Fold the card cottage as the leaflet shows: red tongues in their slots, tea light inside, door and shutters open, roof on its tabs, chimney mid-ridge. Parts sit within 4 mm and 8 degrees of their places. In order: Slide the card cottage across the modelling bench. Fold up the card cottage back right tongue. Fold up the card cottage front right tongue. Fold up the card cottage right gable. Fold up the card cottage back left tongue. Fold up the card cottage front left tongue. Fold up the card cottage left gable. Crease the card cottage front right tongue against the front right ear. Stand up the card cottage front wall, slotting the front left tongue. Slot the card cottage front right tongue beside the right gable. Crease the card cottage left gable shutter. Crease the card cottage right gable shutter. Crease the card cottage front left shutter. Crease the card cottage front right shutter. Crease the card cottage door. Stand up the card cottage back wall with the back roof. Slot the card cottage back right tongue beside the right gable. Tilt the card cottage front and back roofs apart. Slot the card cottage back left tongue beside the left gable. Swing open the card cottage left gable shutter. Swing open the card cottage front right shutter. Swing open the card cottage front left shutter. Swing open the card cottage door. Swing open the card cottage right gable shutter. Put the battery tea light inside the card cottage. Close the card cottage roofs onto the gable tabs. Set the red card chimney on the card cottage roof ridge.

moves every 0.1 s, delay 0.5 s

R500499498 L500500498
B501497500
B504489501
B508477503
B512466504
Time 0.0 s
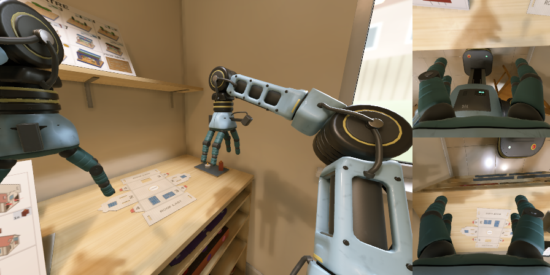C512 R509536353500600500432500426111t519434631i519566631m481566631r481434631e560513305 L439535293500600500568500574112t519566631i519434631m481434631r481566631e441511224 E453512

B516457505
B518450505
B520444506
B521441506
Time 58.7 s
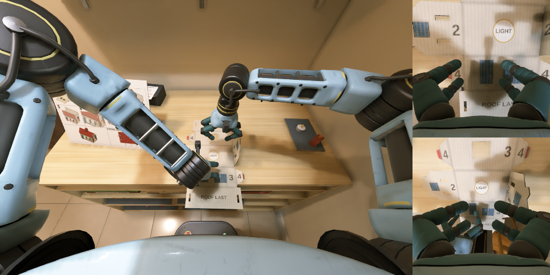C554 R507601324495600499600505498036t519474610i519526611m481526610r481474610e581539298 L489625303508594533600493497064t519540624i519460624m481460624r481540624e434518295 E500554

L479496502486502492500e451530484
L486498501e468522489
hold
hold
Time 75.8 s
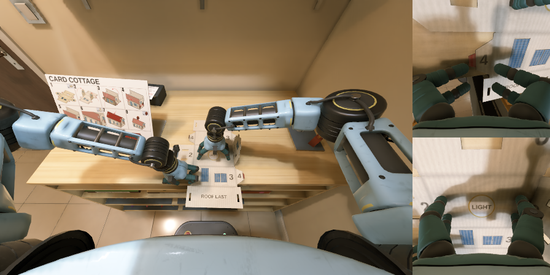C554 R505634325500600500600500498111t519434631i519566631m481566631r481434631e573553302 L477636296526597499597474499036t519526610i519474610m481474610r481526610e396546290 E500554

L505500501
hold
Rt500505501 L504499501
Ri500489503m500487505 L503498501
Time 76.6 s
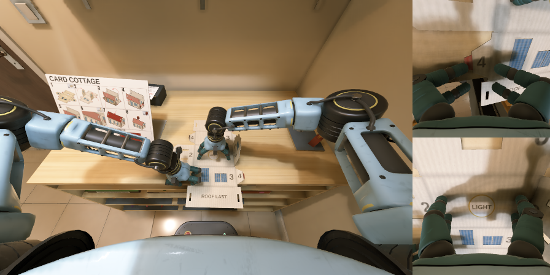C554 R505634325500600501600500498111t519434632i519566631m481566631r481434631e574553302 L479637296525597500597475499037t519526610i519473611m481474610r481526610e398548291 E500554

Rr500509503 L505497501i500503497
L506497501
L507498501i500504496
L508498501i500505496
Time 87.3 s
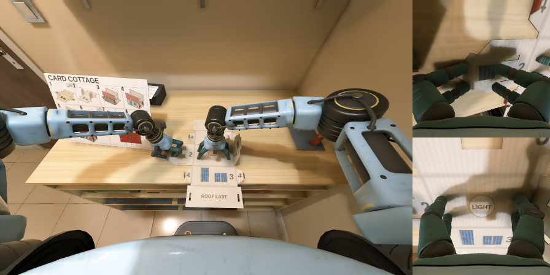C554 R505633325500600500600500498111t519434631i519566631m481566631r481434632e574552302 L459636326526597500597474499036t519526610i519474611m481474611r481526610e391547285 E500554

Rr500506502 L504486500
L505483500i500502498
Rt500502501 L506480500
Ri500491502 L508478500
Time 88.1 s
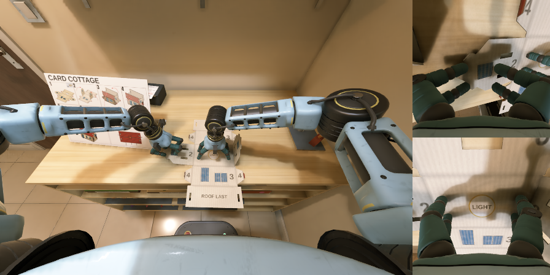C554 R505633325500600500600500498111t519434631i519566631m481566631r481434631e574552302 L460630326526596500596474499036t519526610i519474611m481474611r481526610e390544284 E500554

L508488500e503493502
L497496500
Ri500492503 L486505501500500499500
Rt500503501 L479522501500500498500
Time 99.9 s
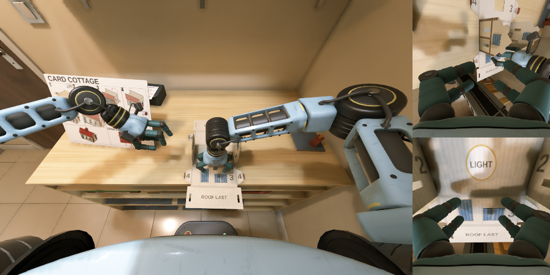C554 R505629306500600500600500498063t519460623i519540624m481540623r481460623e577549300 L458598315558582499582442499046t519547625i519485617m481479618r481532619e374545260 E500554

Lt500511499i500501503m500495503r500504502
R501500505t500489508i500512508m500512508r500489508 L500501497499498500500t500511498i500499503m500495503r500505502
R502500515t500476508i500524508m500524508r500477508 L500504495495494499500t500511497i500497504m500495503r500505502
R502501529t500477506i500524506m500524506r500476506 L499507492492489498500t500511497i500497504m500495503r500505502
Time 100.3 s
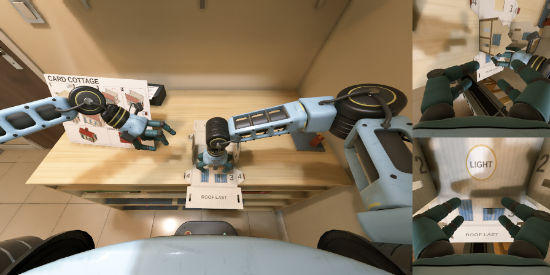C554 R505629306500600500600500498063t519460623i519540624m481540623r481460623e577549300 L458598315558582499582442499053t519560626i519491620m481474622r481539621e374545260 E500554

R503501542t500485501 L499510490488485496500t500510496i500497504m500495503r500505502
R503504546501500500500 L498512489487482496500t500510495i500496503m500495502r500505501
R502507541t500498500 L498512488486481495500t500511493i500496503m500494502r500505501
R502510530i500501500 L498512487486481496500t500509494i500495503m500494501r500505501
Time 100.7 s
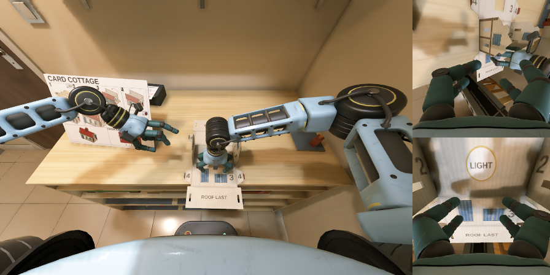C554 R505629308500600499600500498084t519449630i519550630m481550630r481450629e577549300 L457598314558581499581442501066t519574625i519492623m481469626r481544624e374545259 E500554

R501512516 L498512487485481496500i500496503m500494501r500505501
R502513506 L498513487485481496500i500496503m500494502r500505501
R501513501 L498513487485481496500i500497502r500505500
R501511500 L498513487486480496500m500495501r500505500
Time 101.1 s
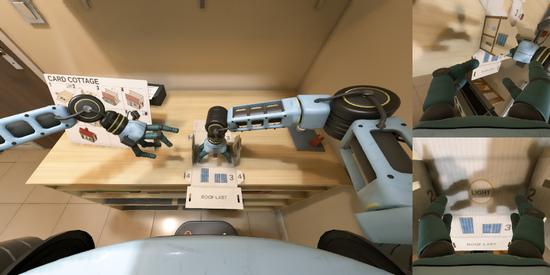C554 R505630320500600499600500498111t519434631i519565631m481566631r481434631e576550301 L457602312561579498578440521081t519585620i519488627m481464628r481549625e373546257 E500554

L498513488486480496500m500495501r500505500
L498513488486481495500r500505500
L498513489485481495500m500498500r500505500
Rm500499501 L499513489485481495500r500505500
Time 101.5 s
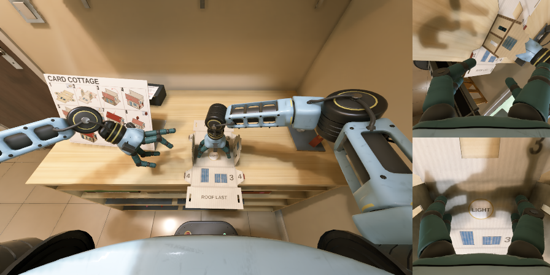C554 R506634326500600500600500498111t519434631i519566631m481566631r481434631e573553301 L456606308565576499567442546093t519592615i519483630m481457630r481555626e372549252 E500554

Ri500498501r500501501 L499513488485481496500r500505500
Rm500498501 L498513488485481496500r500505500
L499513488486481496500r500505499
L503516486487481496500r500505499
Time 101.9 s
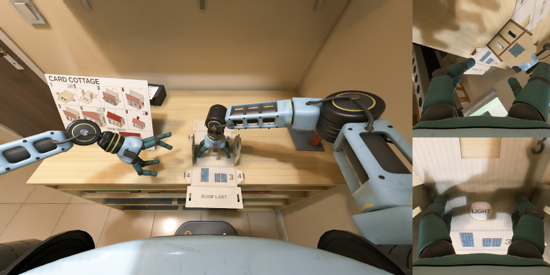C554 R506634327500600500600500498111t518434631i519567631m481567630r481434631e573554302 L455611304570572503549449571094t519592615i519482631m481451631r481561626e370551246 E500554

Rt500501500 L509521481489483496500r500505499
Ri500497501m500498501 L519525477494488497500r500505499
L530528474502496500500r500505499
Rm500497501 L536526474507503501500r500505499
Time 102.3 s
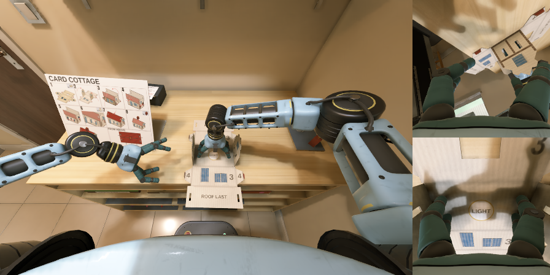C554 R506634327500600500600500498111t518434631i519567631m481567631r481434631e573554302 L455615301572569507530461587094t519592615i519482631m481452631r481567626e370552241 E500554

L535521478509506501500r500504499
L526514484507505501500r500505498
L515507490r500505498
Ri500497502 L507503496502502500500r500505498
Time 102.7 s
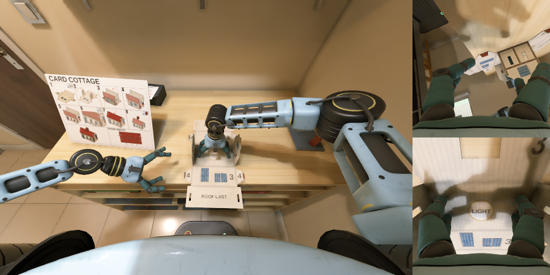C554 R506634327500600500600500498111t518434631i519567631m481567631r481434631e573554302 L459623294573567512515467593094t519592615i519482631m481452631r481572625e370553240 E500554

Rm500497502 L503501499501501500500r500504498
Rt501501501r500502501 L501500500r500504498
Lr500504498
Ri500496501r500502500 Lr500500501
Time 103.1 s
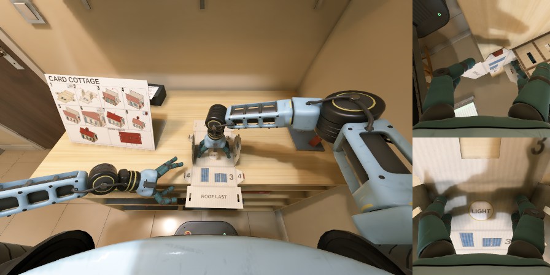C554 R505634327500600500600500498111t518434631i519567631m481567631r481433631e573554302 L468628288573567514520460590094t519592615i519482631m481452631r481578623e371555246 E500554

Rm500496501 Lr500504498
Lr500504498
Lr500505496
Lr500505496
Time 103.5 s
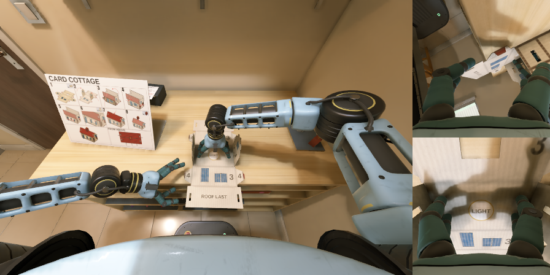C554 R506634327500600500600500498111t519434631i519567631m481567631r481434631e573554302 L469629288573567514521459589094t519592615i519482631m481452631r481582621e371555247 E500554

Lr500505497
Rt500502501 Lr500503498
Ri500496502r500503502 Lr500503498
hold
Lr500501499
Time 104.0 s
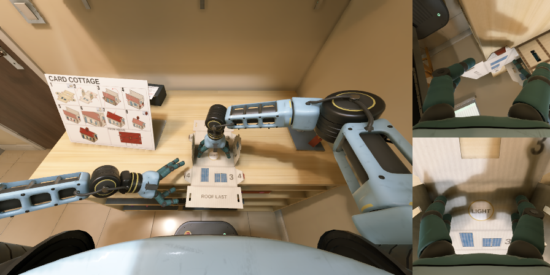C554 R506634327500600500600500498111t519433631i519566631m481566631r481433630e573553302 L469629288573567514521459589094t519592615i519482631m481452631r481587619e371555247 E500554

Rm500496502
Ri500495501
hold
Rt500502500
hold
Rm500495501
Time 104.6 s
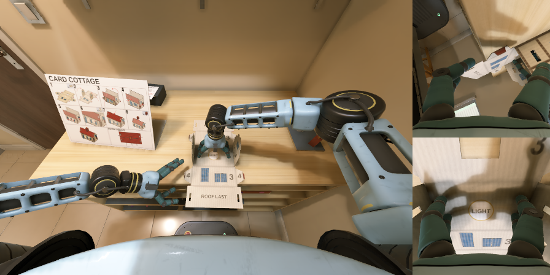C554 R506634327500600500600500498111t519434631i519566631m481567631r481434631e573553302 L469629288573567514521459589094t519592615i519482631m481452631r481592615e371555247 E500554

Ri500495502r500504501
L501500501
Rm500495502
Rt500503501
Rr500504502
Ri500495503
Rt500503502
hold
R501502497500502500500t500514501i500486501m500486501r500513501 Lt500471515i500464500m500495500r500462516
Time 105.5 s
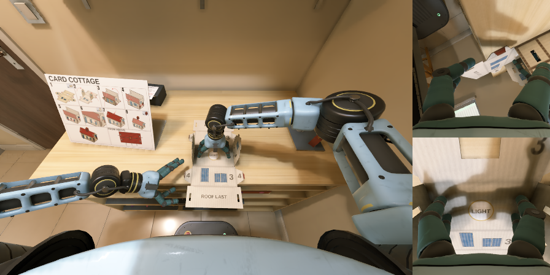C554 R506634327500600500600500498111t518434631i519566631m481567631r481434631e573554302 L469629288573567514521459589094t519592615i519482631m481452631r481592615e371555247 E500554

R501491493500505500500t500512500i500487500m500487500r500513500e502492500 Lt500462516
R502479485500512500500t500512500e507485499
R504467476500519500500t500511500i500490500m500489500r500511500e514479496 Lt500485504i500487499m500499501r500491504
R508465468500527500500t500511498i500490499m500489499r500511499e519478494 Lt500495502i500507500m500511501r500488503
R513473463500532500500t500511495i500490498m500488495r500511496 Lt500498500i500498500m500499500r500496500
R516482461499536500500t500512487i500489493m500488489r500511491 Lt500494500i500507500m500508500r500491501
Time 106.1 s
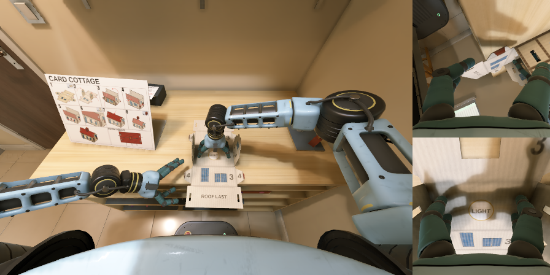C554 R506634327500600500600500497109t518439632i519564631m481563631r481437631e574553302 L469629288573567514521459589095t519579624i519469633m481450631r481578624e371555247 E500554

R518489461499538500500t500516483i500487486m500483482r500516484 Lt500486501i500516500m500517500r500481501
R519491460499539500500t500514485i500484483m500485484r500515484 L506499502501502502500t500500499i500495499m500496499r500502499
R519492460499539499500t500510490i500487486m500488488r500513487 L515496506504505506500t500504499m500491499
R519493462499539499500t500508494i500490489m500491492r500509490 L527493510507509510500i500487499r500510498
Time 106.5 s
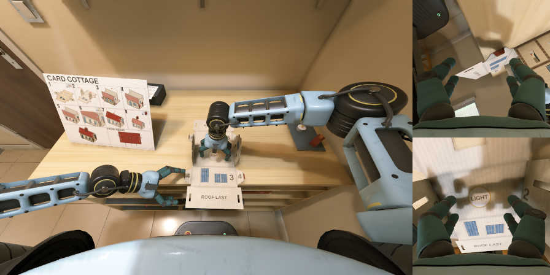C554 R507624319500600501597501475079t519454631i519549631m481548631r481451631e579546300 L469628287573567514521459589087t519555632i519452632m481451632r481555632e371555246 E500554

R519495467499539500500t500509497i500491493m500492496r500508495 L538490513511513515500
R519497473499539500500t500510499i500492496m500491498r500508497 L544489515514516519500
R519499481499539500500t500506499i500491498r500510499 L546488514516517521500
R519501487499539500500t500505499i500494499m500494499r500506499 L544489511517518522500
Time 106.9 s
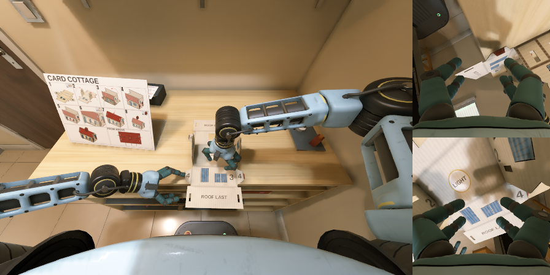C554 R512620306500600501578501438045t519472613i519533618m481530615r481469616e586544296 L470628288573568513522459589075t519548632i519457632m481457632r481545633e371555248 E500554

R519502492500538500500t500504500i500495500m500495500r500505500e518500488 L542490508517518522500
R519502494500538500500i500495500m500495500r500504500 L535493506518519523500
R519503496500538499500t500500501i500499500m500499500r500501500 L525497506517519523500
R518503496500539499500t500505497i500492495m500492495r500508495 L514501506517520523500e551482536
